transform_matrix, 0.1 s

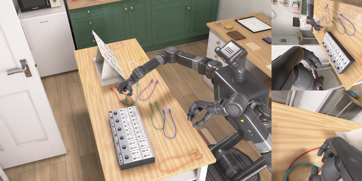R 591 -446 42, 4 5 -100, 74 -67 0, 16, tips 17 25 107, 17 69 108, 6 44 74, -10 40 66, -22 39 60. L 452 231 376, 64 -5 -77, 8 100 0, 24, tips 15 -27 124, 24 -66 125, 6 -66 126, -10 -40 66, -22 -39 60. Base. Camera 887 928 1213, -20 -75 -63, -95 31 -6
right matrix: 0.672 0.739 0.045 0.591 0.737 -0.674 0.050 -0.446 0.067 0.000 -0.998 0.042; gripper: 0.016; thumb: 0.017 0.025 0.107; index: 0.017 0.069 0.108; middle: 0.006 0.044 0.074; ring: -0.010 0.040 0.066; little: -0.022 0.039 0.060
left matrix: -0.762 0.085 0.642 0.452 0.066 0.996 -0.053 0.231 -0.644 0.001 -0.765 0.376; gripper: 0.024; thumb: 0.015 -0.027 0.124; index: 0.024 -0.066 0.125; middle: 0.006 -0.066 0.126; ring: -0.010 -0.040 0.066; little: -0.022 -0.039 0.060
base: 0.000 0.000 0.000

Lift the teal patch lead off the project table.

right matrix: 0.678 0.733 0.053 0.591 0.731 -0.680 0.059 -0.446 0.079 -0.001 -0.997 0.012; index: 0.017 0.069 0.107; middle: 0.006 0.044 0.075; little: -0.021 0.038 0.060
left matrix: -0.762 0.085 0.642 0.453 0.066 0.996 -0.053 0.231 -0.644 0.003 -0.765 0.376; gripper: 0.025; thumb: 0.015 -0.027 0.125; index: 0.023 -0.066 0.126; middle: 0.006 -0.067 0.126; little: -0.021 -0.040 0.060
